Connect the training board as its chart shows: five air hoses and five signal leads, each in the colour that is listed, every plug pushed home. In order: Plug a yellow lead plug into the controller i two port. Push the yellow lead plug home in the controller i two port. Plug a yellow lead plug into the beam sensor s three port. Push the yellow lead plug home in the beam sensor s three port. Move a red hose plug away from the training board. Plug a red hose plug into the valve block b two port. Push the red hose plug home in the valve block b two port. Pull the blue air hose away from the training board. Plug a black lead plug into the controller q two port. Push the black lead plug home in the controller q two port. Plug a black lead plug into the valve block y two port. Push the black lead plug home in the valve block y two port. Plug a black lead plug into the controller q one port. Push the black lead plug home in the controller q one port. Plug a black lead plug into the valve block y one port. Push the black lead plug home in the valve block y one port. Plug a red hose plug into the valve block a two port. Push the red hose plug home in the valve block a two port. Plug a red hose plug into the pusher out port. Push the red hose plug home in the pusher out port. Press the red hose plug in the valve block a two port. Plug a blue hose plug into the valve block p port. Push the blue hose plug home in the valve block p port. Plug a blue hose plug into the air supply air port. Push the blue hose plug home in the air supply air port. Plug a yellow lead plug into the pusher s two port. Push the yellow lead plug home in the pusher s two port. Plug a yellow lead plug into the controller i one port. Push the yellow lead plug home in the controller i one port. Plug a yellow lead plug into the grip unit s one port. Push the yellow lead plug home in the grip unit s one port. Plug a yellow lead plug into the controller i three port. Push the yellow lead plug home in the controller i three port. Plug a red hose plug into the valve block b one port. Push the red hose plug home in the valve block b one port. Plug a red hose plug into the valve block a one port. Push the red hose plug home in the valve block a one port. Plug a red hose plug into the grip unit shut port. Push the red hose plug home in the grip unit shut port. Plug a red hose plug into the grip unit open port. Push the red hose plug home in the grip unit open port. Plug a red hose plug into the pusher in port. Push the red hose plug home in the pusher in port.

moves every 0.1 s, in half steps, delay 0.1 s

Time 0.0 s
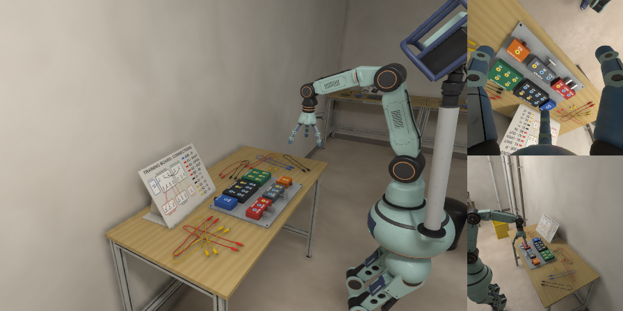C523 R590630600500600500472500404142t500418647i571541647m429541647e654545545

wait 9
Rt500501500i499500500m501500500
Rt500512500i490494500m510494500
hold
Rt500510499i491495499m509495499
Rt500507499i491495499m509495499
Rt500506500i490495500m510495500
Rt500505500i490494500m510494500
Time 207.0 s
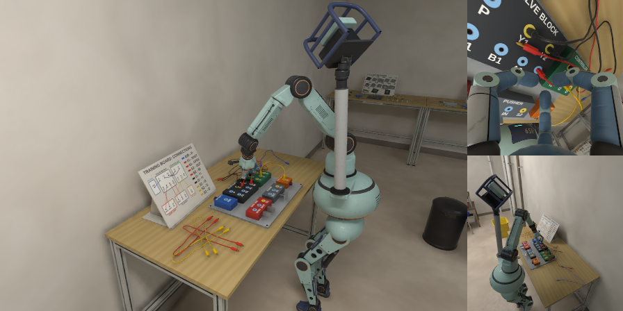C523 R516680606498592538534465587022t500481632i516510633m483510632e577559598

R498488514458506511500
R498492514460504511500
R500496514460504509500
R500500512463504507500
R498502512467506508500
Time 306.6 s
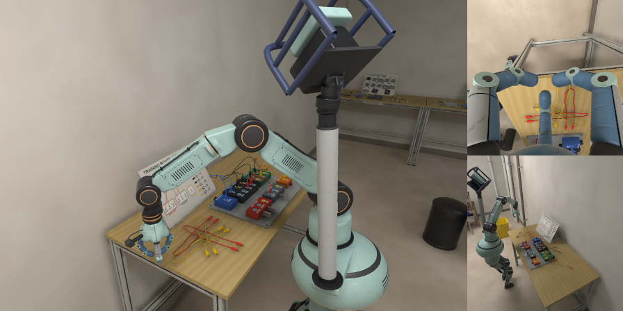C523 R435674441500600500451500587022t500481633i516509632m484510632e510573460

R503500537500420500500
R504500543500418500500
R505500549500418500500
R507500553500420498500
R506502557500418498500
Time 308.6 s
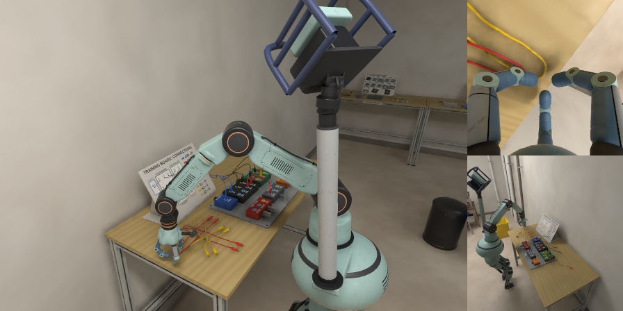C523 R438706472500600500447500415022t500481633i516509632m484510632e501584475

R500532498502500498500
R500526500
R500520500
R500512500
R500506500
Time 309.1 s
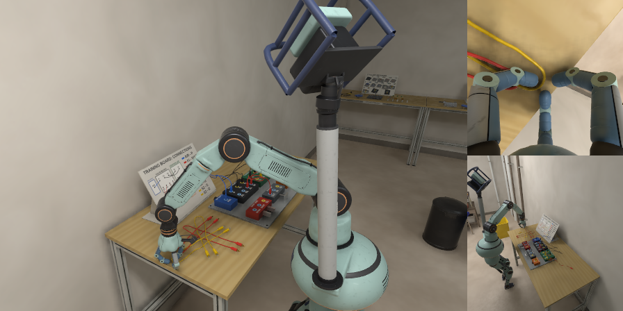C523 R438712472501600501447501415022t500481633i516509632m484510632e499588474

hold
hold
Rt500505500i496498500m504498500
hold
Rt500505500m504498500
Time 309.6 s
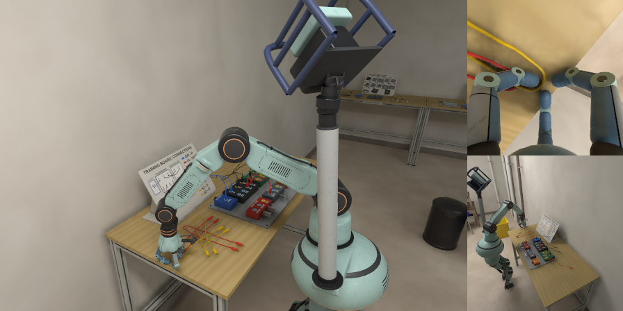C523 R438712472500600501447501415016t500484632i514508632m486508632e499588474

Rt500504500i496498500m504498500
Rt500504500i496498500m504498500
Rt500504500m504498500
Rt500504500i496498500m504498500
Rt500504500i496498500m504497500
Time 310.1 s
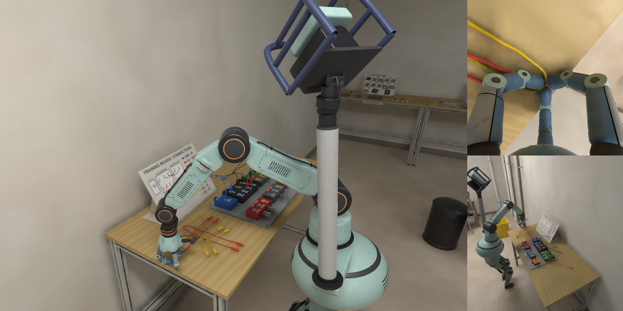C523 R438712472500600501447501415005t500490632i509506632m491506632e499588474

Rt500505500i496497500m504497500
Rt500505500i495497500m504497500
Rt500500499m501499499
Rt500503498i497498498m503498498
Rt500507495i493496494m508495494
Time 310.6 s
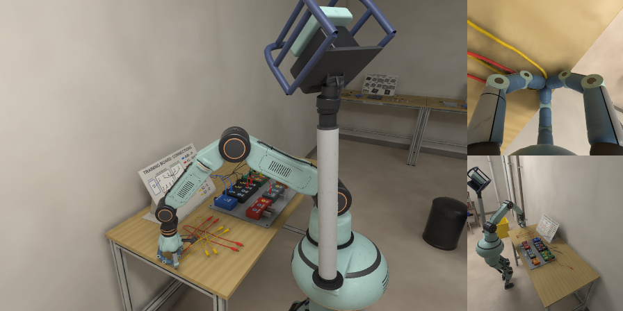C523 R438712472500600501447501415003t500491634i508505634m491505634e499588474

Rt500510494i489494491m512493491
Rt500511493i488493490m513492490
hold
hold
hold
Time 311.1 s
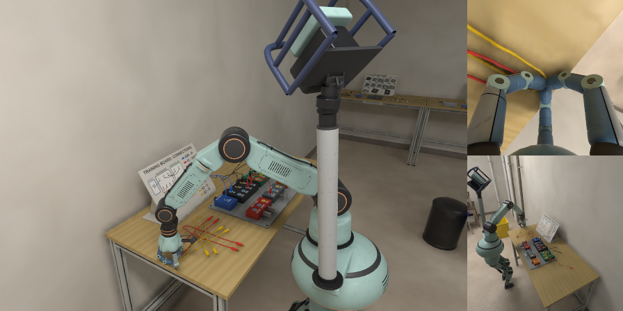C523 R438712472500600501447501415001t500493633i507505633m492505633e499588474

hold
hold
hold
hold
hold
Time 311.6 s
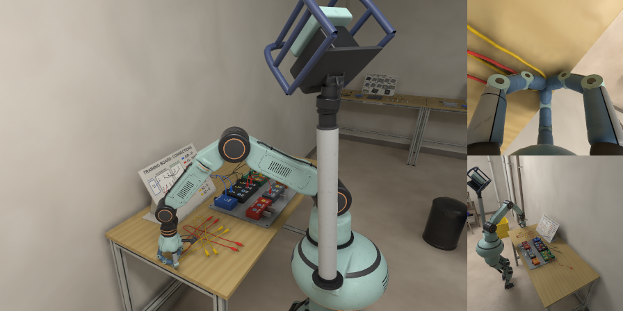C523 R438712472500600501447501415001t500493633i507505633m492505633e499588474

hold
hold
hold
R500500500
R500492500
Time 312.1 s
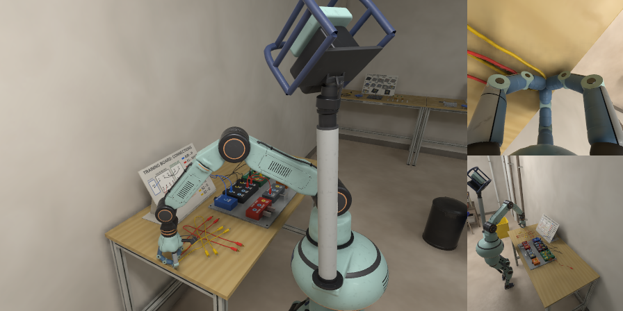C523 R438712472500600501447501415001t500493633i507505633m492505633e499588474

R500482500
R500476500
R500480500
R500490500
hold
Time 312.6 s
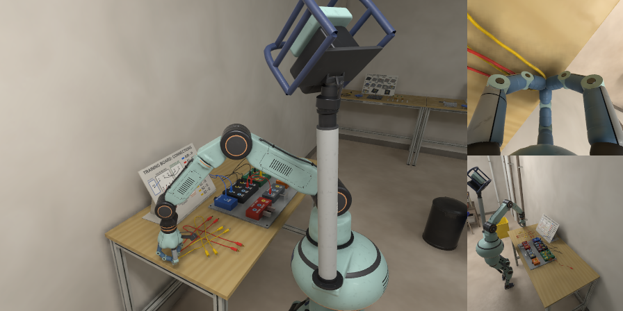C523 R438708472500600501447501415001t500493633i507505633m492505633e501585474

hold
R490492485
R478484467
R468480451
R461476444
